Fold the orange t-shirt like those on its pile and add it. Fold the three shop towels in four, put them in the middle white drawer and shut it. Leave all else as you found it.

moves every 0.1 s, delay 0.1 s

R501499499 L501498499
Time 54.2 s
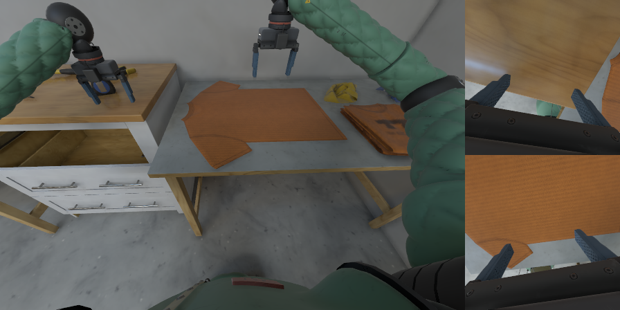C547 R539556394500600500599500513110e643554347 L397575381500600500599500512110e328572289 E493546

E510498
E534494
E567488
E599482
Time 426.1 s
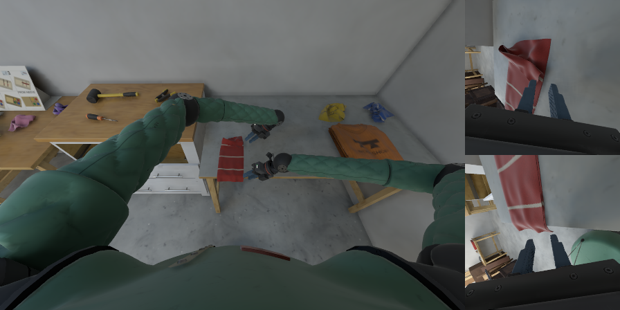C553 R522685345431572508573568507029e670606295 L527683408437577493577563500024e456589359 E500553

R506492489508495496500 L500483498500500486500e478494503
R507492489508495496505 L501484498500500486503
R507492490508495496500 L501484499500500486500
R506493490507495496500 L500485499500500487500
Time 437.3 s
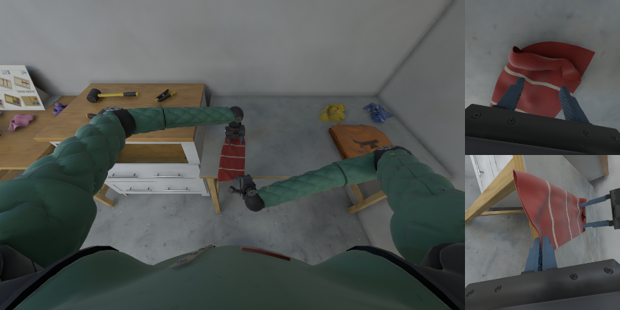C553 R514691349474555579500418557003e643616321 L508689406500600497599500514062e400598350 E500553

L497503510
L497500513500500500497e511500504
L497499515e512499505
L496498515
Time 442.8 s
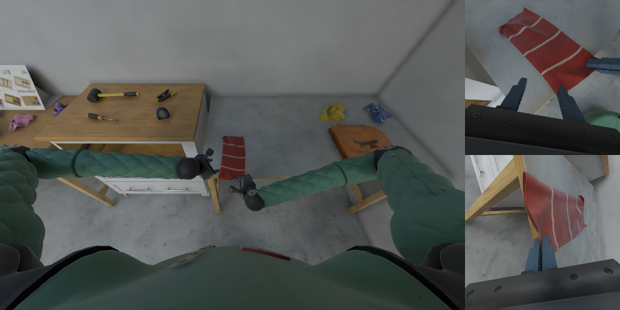C553 R514691350474555579500418557003e644616322 L482673355536575556555531422055e342599307 E500553

L504506485512507509500
L504508485512507510500
L505509486512507510500
L505511486512507509500e511513505
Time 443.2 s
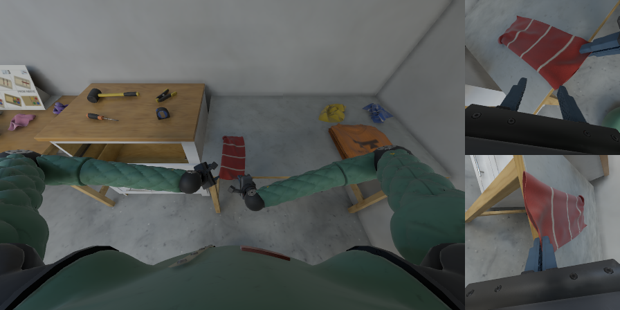C553 R514691350474555579500418557003e644616322 L483676349532569565540552425055e344605307 E500553

L506513486512507509500e512514505
L507513488513507510500e513515505
L508514489513507510500e514516505
L509515489512507509500e515516506
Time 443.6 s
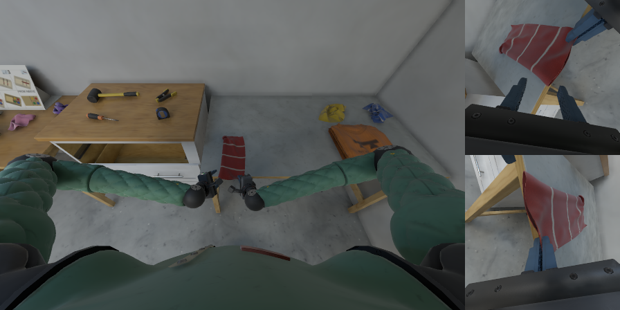C553 R514692350474555579500418557003e644616322 L485682343530560574524570433055e349611308 E500553

L509515490512507509500
L509515492512507510500
L508515493511506509500
L506509495507504506500
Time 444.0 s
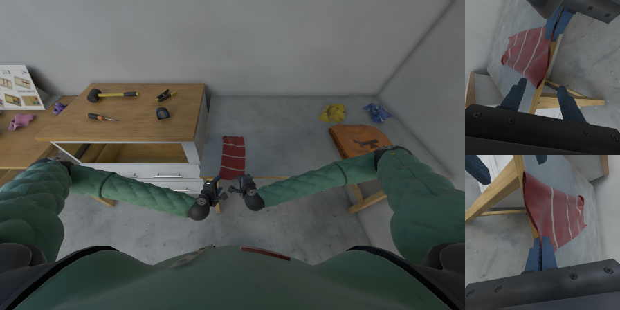C553 R514691350474555579500418557003e644616322 L489688340531551580506583445055e355618310 E500553

hold
hold
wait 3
L501500500
hold
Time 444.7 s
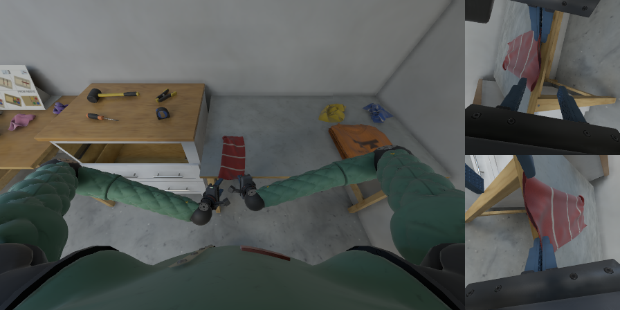C553 R514691350474555579500418557003e644616322 L490691339531548582500587450055e357621311 E500553

hold
hold
hold
L502500514500499500503e504495508
L503501527499499500496e506491513
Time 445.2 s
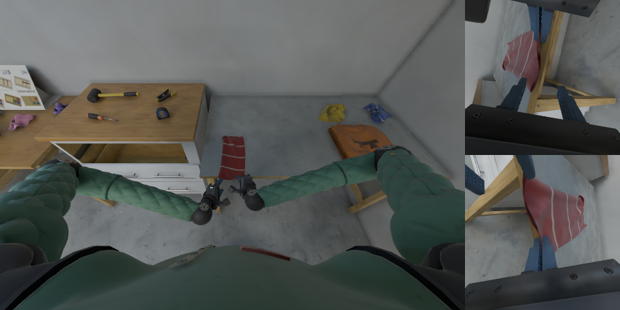C553 R514691350474555579500418557003e644616322 L491691339531548582500587450055e358621311 E500553

L503501528e506491513
L502500522499499501486
L501499512
L500497506498500500488
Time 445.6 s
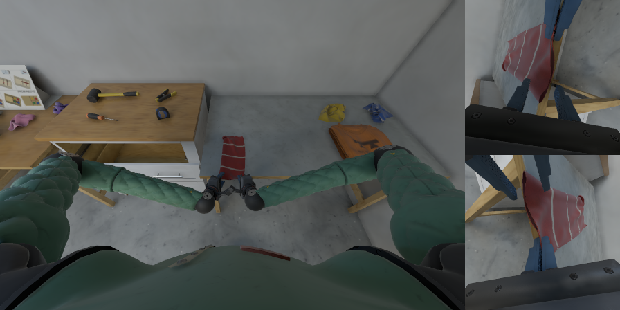C553 R514691349474555579500418557003e644616322 L492692351529549582500586449044e360618315 E500553

L500496502497500500500
L500495500497500500488
L501495498497500500500
L500495498497500500491
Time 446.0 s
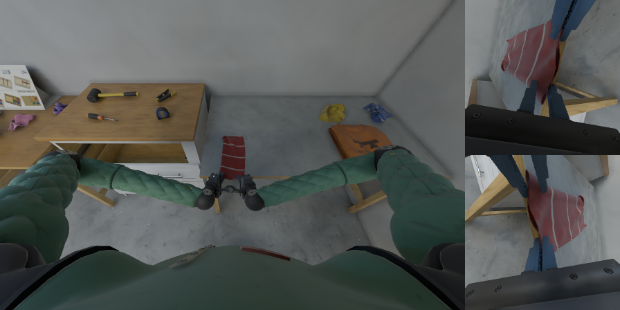C553 R514691350474555579500418557003e644616322 L492691352530552580500584445020e359616316 E500553

L500496498498500500500
L500497497499500500496
L500499497
L500500497500500500495
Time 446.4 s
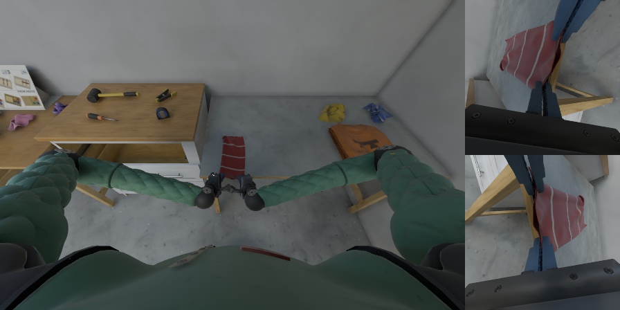C553 R514691350474555579500418557003e644616322 L492690351530554579500582443004e359615316 E500553

L500502497
L501503498
hold
hold
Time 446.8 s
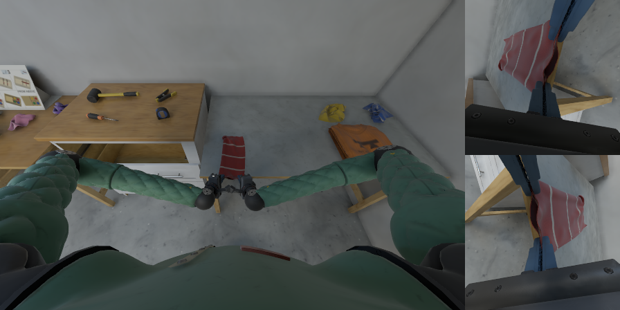C553 R514691350474555579500418557003e644616322 L492691350530554579500582443002e359616316 E500553

L500499498
hold
hold
hold
R501484511493500500500 L500484512493500501500e499478513
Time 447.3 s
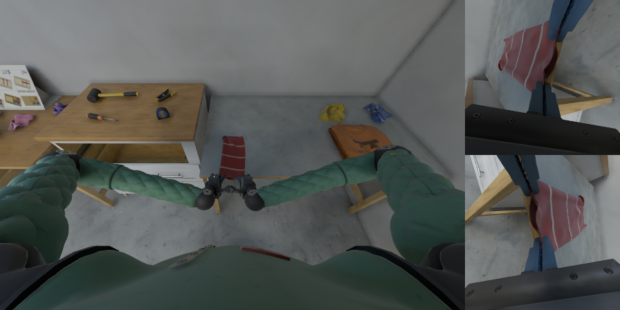C553 R514691350474555579500418557003e644616322 L492691350530554579500582443002e359616316 E500553

R502470523486500500500 L500470525486500501500e496459522
R502466528483500500500 L500466530483500500500e496452524
R502471524483500500500 L500471526483500500500
R501472521483500500500 L501472524483500500500
